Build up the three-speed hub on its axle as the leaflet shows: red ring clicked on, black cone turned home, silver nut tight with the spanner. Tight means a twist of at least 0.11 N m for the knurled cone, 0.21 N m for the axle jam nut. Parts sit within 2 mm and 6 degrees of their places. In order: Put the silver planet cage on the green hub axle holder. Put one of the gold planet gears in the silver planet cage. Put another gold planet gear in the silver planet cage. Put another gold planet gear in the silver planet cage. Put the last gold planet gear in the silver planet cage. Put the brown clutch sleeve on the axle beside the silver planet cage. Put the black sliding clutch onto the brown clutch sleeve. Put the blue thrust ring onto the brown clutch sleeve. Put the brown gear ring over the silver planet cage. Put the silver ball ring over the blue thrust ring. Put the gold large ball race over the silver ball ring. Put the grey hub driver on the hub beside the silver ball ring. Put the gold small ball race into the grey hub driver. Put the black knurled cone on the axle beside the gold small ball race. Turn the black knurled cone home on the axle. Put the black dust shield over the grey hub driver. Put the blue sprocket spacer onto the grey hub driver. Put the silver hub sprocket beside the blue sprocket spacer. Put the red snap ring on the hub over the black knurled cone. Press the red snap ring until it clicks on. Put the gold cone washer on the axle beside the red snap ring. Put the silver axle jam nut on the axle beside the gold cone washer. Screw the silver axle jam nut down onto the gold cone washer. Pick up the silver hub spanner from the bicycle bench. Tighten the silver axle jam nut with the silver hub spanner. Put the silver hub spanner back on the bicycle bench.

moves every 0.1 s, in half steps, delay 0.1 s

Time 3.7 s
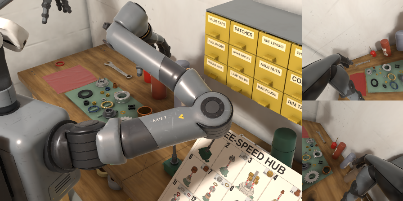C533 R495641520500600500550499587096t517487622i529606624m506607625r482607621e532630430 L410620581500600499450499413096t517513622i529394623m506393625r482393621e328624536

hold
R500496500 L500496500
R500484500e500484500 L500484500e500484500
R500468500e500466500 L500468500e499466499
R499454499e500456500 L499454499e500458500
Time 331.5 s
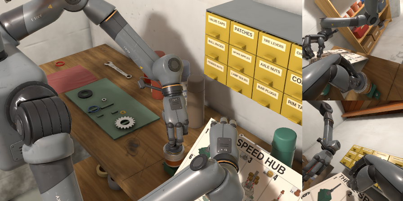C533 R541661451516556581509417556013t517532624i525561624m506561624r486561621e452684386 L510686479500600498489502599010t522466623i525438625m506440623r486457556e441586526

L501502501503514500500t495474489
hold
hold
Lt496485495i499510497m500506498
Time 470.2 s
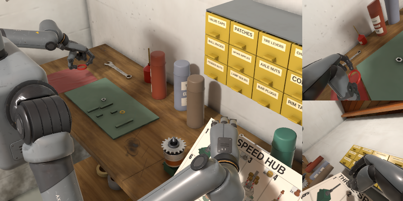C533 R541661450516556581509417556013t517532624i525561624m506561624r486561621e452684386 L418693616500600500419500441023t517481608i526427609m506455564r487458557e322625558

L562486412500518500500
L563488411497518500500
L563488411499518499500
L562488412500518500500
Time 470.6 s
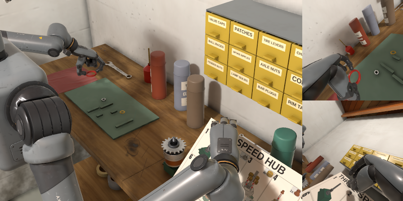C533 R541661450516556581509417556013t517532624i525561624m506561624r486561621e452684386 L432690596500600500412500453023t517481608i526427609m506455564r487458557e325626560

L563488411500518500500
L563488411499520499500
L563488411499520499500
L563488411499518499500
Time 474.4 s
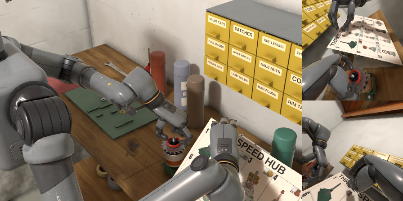C533 R541661450516556581509417555013t517532624i525561624m506561624r486561621e452684386 L511689479502600504405500532023t517481608i526427609m506455564r487458557e422657547

L499502501
hold
hold
L499500499
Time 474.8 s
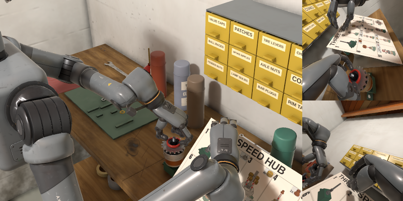C533 R541662450516556581509417556013t517532624i525561624m506561624r486561621e452684386 L511689480502600505405500532023t518481608i526427609m506455563r486457556e422657547

hold
L501500499
hold
L500502500
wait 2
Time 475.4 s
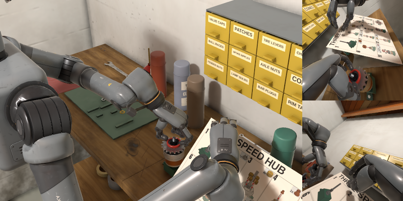C533 R541661450516556581509417556013t517532624i525561624m506561624r486561621e452684386 L511689480502600505405500532023t518481608i526427609m506455563r486457556e422657546

hold
L500502500
hold
L500500500
hold
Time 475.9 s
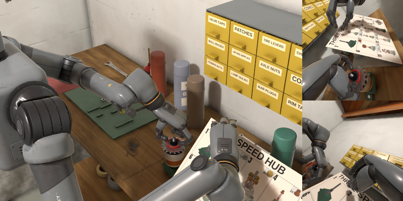C533 R541661450516556581509417556013t517532624i525561624m506561624r486561621e452684386 L511690480502600505405500532023t518481608i526427609m506455563r486457556e422657546

hold
L500502500t500489497i499511496m500500502r500501501
L500506500
L500506500t501496499i500504499m500500501
Lt501501500i500499500m500500499r500499499
Lt501502500i500498500r500499499
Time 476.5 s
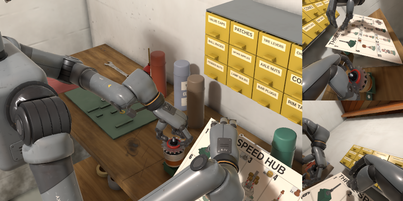C533 R540661450516556581509417556013t517532624i525561624m506561624r486561621e452684386 L511690480502600505405500532023t517481608i526427609m506455565r487458557e422657546

Lt500503500i500497500
Lt500503500i500497500
Lt500503500i500497500
Lm500501502r500501502
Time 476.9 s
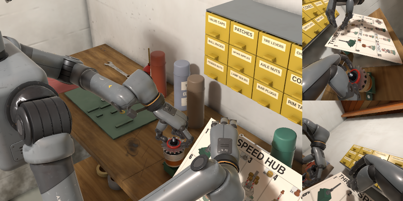C533 R541662450516556581509417555013t517532624i525561624m506561624r486561621e452684386 L511691480502600505405500532028t518484608i527424609m506455563r486457556e422657546

Lt500501500i500499500m500501506r500502506
L499490501494500503500m500502507r500503506
L499480501489500503500t500497500i500503500m500500509r500502508
L500484500t499495500i499505500
Lm500499504r500500504
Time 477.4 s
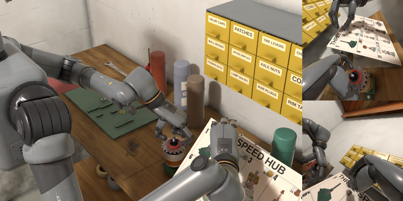C533 R541662450516556581509417555013t517532624i525561624m506561624r486561621e452684386 L511688480500600501405500532028t518485608i527423609m506457571r487460563e421657547

Lt500496500i500504500
Lt500497500
Lt501498499i500504499m500500499r500500499
Lt500501500i500501500m500500501r500500501
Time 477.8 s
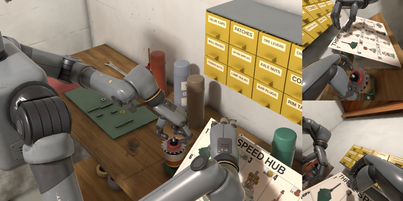C533 R541661450516556581509417555013t517532624i525561624m506561624r486561621e452684386 L511688479500600500405500532021t517479608i526429609m506456575r487460567e421657547

Lt500500499i500502500m500501500r500500499
Lt499500500i500499500m500500501r500500501
L499506501t500499500i500499500
L499510501
L500512500
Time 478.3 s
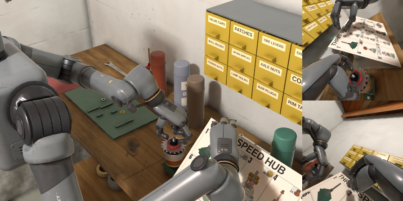C533 R541661450516556581509417556013t517532624i525561624m506561624r486561621e452684386 L511688479500600500405500532019t517478607i526430609m506456575r487460567e421657547

L500512500
L500512500
L500516500
L500520500500500503500t500500501i500500501
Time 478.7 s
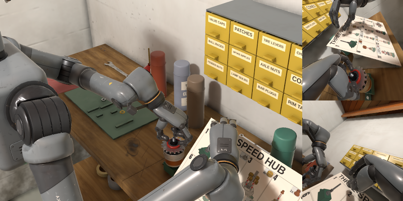C533 R540661450516556581509417556013t517532624i525561624m506561624r486561621e452684386 L511690479501600500405501532019t517478607i526429608m506456575r487460567e421658547

L500524500
L500528500t500499501i500501501m500500499r500500499
L500530500t500497500i500503500m500500497r500500497
Lt500495500i499504500
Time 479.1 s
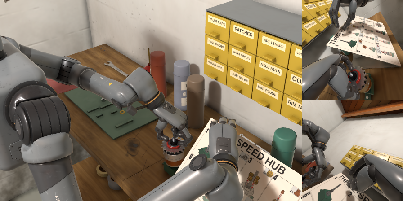C533 R540661450516556581508417556013t517532624i525561624m506561624r486561621e452684386 L511690479501600499405501532019t517478606i526429608m506456575r487460567e421658547

L501528501i499505500m500500497r500500497
L501518501t501495501m500500497r500500497
L501508501m500500497r500500497
L501498501t501496501m500500497r500500497
